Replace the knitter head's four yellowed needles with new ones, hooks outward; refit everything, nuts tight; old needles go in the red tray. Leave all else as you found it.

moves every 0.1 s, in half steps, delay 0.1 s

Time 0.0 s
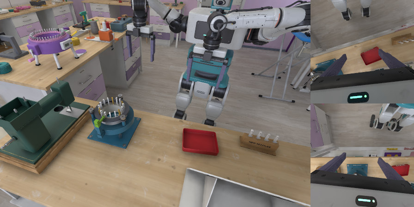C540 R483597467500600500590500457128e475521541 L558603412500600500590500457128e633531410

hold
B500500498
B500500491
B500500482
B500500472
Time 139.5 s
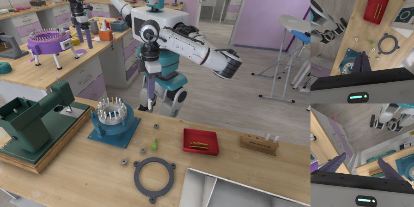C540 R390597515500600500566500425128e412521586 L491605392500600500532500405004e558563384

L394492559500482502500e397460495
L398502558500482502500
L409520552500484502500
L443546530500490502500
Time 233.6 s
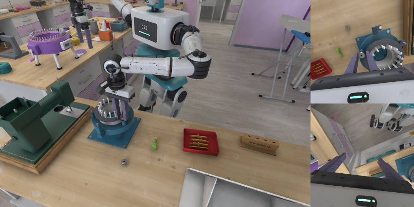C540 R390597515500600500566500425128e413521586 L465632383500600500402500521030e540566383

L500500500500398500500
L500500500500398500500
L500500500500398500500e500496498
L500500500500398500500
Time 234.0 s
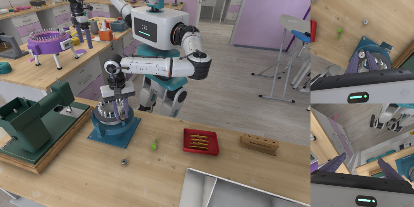C540 R390597515500600500566500425128e413521586 L465632383500600500416500446030e540566383

L500500500500398500500
L500500500500398500500
L500500500500398500500e500496498
L500500500500398500500
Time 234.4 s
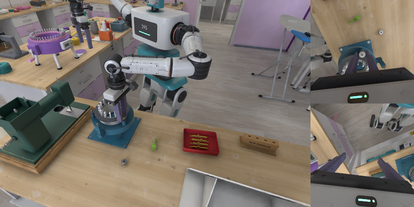C540 R390597515500600500566500425128e413521586 L465632383500600500479500402030e540566383

L500500500500398500500
L500500500502398500500e500498498
L500500500500398500500
L498500500500398500500
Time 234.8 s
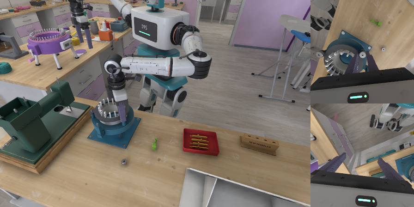C540 R390597515500600500566500425128e412521586 L465632383500600500554500416030e540565383

L500500502500398500500
Re502500500 L500500500500396500500e500496500
L500500500500396500500
L500500500500398500500
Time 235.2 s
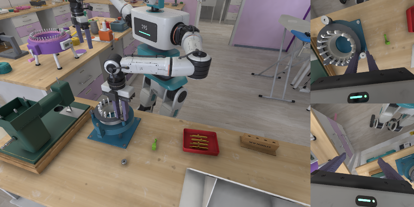C540 R390597515500600500566500425128e413521586 L465632383500600499595500470030e540565383

L500500500502398500500
L500500500500398502500e502496500
Re498504500 L500500500500398500500
L500500500500398500500
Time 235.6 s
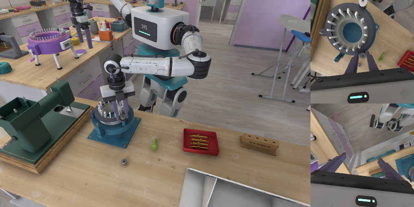C540 R390597515500600500566500425128e412521586 L465632383500600500584500554030e540565383

L500500500500404500500e502500498
L500500500500442500500
L500500500500480500500
hold
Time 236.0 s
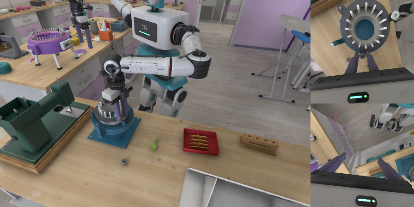C540 R390597515500600500566500425128e412521586 L465632383500600500552500586030e540565383

L500500500500500500470
hold
hold
hold
hold
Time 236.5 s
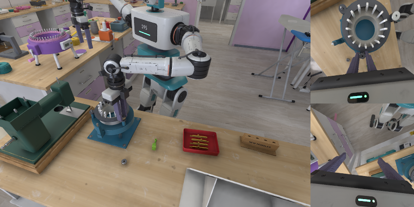C540 R390597515500600500566500425128e412521586 L465632383500600500551500586023e539565383

hold
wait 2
L500500500500544500500
L500500500500588500500
L500500500500602500500e502496500
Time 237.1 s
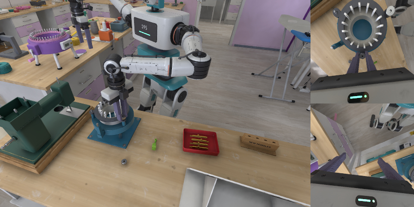C540 R390597515500600500566500425128e412521586 L465632383500600500576500565022e540566383

L500500498500602500500
L498500498500602500500
L497500496500602500500
L497500496500602500500e500498498
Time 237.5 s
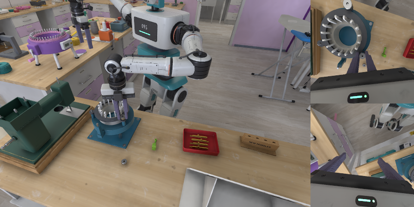C540 R390597515500600500566500425128e412521586 L465633383500600500600500502022e540565383

L495500497500602500500
L493500497500604500500
L493500497500604502500
L491500498500602502500e498496498
